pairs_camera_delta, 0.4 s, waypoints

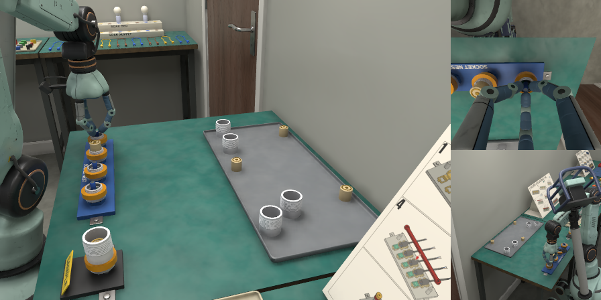R -325 -55 925, 0 87 50, 25 -48 84, 13, tips 0 -14 146, 13 8 146, -12 7 146. Base. Camera 444, 0 -89 -46

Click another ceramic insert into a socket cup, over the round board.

position x=+145 y=-34 z=+12 rotation rx=-0.2 ry=+13.1 rz=+6.7 grip=+26 thumb thumb_x=+0 thumb_y=-14 thumb_z=+0 index index_x=+11 index_y=+6 index_z=+0 middle middle_x=-11 middle_y=+7 middle_z=+0 | base forward=+0 left=+0 turn_left=+0.0
